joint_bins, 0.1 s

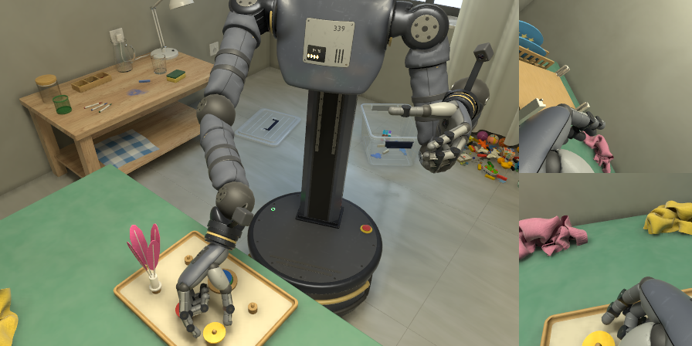R joints 59 2 -51 45 2 -51 110, 804 -55 798, 50 44 -74, 66 -75 0, 25, tips 15 19 124, 15 75 125, 6 44 74, -10 40 66, -21 39 60. L joints 14 17 13 134 43 -60 86, 533 217 1086, 55 -83 4, -83 -55 6, 96, tips 15 12 123, 21 -106 124, 4 -106 125, -13 -107 122, -28 -104 102. Torso joints 612. Camera 1173 157 1446, -76 -25 -61, -31 95 -1

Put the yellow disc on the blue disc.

127 128 128 128 127 129 129 55 128 128 128 128 128 128 128 128 128 128 128 128 128 128 128 128 128 128 128 128 128 128 255 128 128 128 128 128 128 128 128 128 128 128 128 128 128 128 128
